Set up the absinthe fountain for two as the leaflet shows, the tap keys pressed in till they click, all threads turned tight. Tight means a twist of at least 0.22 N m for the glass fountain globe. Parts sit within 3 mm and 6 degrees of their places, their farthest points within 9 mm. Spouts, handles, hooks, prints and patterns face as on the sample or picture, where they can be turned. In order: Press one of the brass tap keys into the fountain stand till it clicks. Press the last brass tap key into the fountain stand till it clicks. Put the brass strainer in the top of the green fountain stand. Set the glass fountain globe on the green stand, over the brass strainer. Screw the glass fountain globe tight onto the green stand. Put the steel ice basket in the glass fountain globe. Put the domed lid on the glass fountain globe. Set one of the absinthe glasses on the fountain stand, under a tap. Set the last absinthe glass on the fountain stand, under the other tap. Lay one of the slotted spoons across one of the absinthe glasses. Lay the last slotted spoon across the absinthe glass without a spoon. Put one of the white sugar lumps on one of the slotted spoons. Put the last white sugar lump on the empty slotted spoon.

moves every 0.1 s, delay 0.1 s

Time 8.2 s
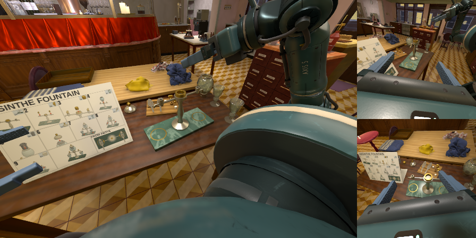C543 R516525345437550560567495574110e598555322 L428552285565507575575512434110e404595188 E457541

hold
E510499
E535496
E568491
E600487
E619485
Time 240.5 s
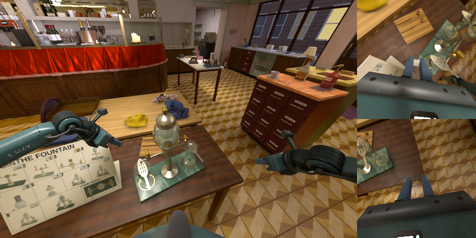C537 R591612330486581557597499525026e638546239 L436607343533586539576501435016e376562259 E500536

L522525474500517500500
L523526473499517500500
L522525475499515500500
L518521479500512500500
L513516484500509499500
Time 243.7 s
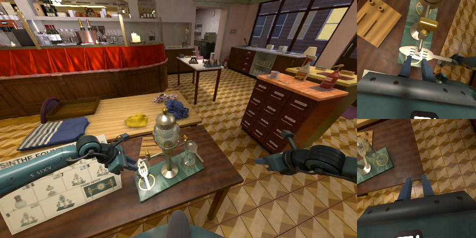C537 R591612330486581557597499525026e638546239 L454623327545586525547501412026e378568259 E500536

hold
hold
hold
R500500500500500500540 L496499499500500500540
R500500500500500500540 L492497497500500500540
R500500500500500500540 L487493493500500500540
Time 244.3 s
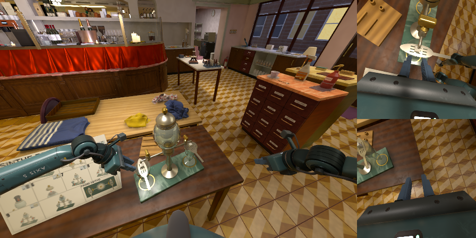C537 R591612330486581557597499525040e638546239 L451622326545586524547500412035e377566257 E500536

R500500500500500500540 L481490489500500500540
L474486485500500500536
L470485483
L472486485
L477488488
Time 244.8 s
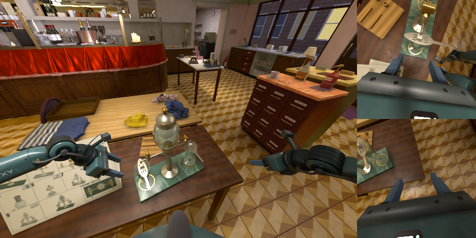C537 R591612330486581557597499525080e638547239 L438615318545586524547501412080e371554245 E500536

L485492492
L491496495
L496498497
hold
hold
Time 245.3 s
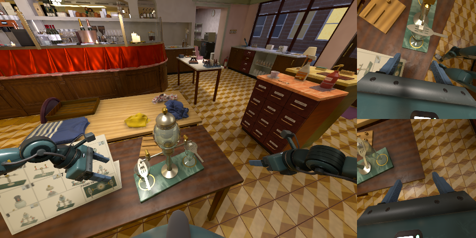C537 R591612330486581557597499525080e638546239 L433612316545586524547501412080e369549240 E500536

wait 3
R500500501
hold
hold
R500499500
hold
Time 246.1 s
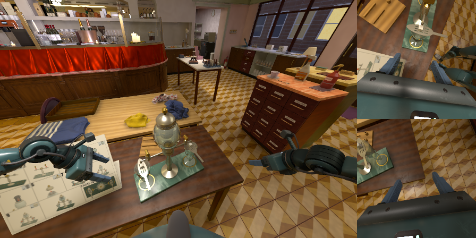C537 R591612330486581557597499525080e638547239 L433612316545586524547501412080e369549241 E500536

hold
hold
hold
hold
hold
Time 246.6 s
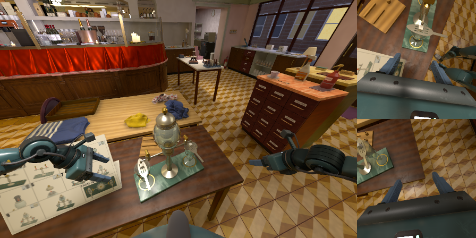C537 R591612330486581557597499525080e638547239 L434612316545586524547501412080e369549241 E500536

hold
hold
hold
hold
hold
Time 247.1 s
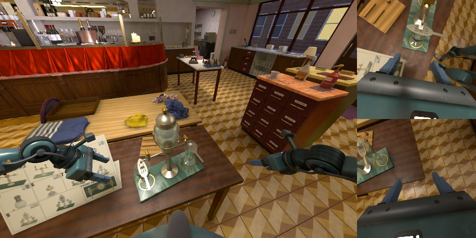C537 R591612330486581557597499525080e638547239 L434612316545586524547501412080e369549241 E500536

done
